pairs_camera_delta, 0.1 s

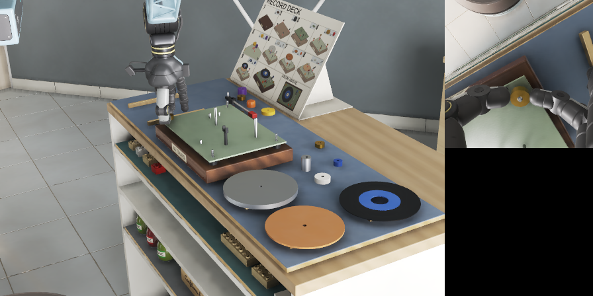R -145 -80 1879, 4 91 42, 10 -42 90, 23, tips 0 -23 157, 30 99 175, 0 23 160, -30 95 176. Base. Camera 795, -4 -90 -42

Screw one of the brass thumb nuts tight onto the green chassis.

position x=+0 y=+0 z=+0 rotation rx=-0.8 ry=-19.4 rz=-9.1 grip=+2 thumb thumb_x=+0 thumb_y=-3 thumb_z=+0 index index_x=+0 index_y=+5 index_z=-3 middle middle_x=+0 middle_y=+0 middle_z=-1 ring ring_x=+0 ring_y=+4 ring_z=-2 | base forward=+0 left=+0 turn_left=+0.0
